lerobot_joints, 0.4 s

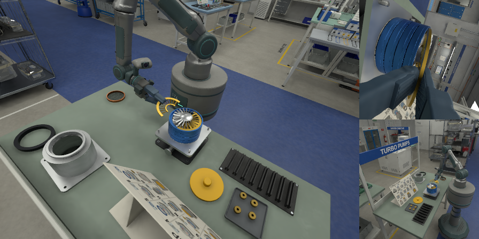R joints 19 45 127 57 81 -83, 365 103 181, -22 95 -23, -5 22 97, 3. Torso joints 241. Base. Camera 740 572 647, -53 -49 -69, -74 66 10
{"j1.pos": 18.8, "j2.pos": 45.3, "j3.pos": 126.6, "j4.pos": 56.9, "j5.pos": 81.0, "j6.pos": -83.0, "grip.pos": 3, "t1.pos": 241.0, "forward.pos": 0.0, "left.pos": 0.0, "turn_left.pos": 0.0}

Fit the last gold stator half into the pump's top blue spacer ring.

{"j1.pos": 15.2, "j2.pos": 50.9, "j3.pos": 127.0, "j4.pos": 61.4, "j5.pos": 83.6, "j6.pos": -88.0, "grip.pos": 0, "t1.pos": 240.9, "forward.pos": 0.1, "left.pos": 0.0, "turn_left.pos": 0.0}
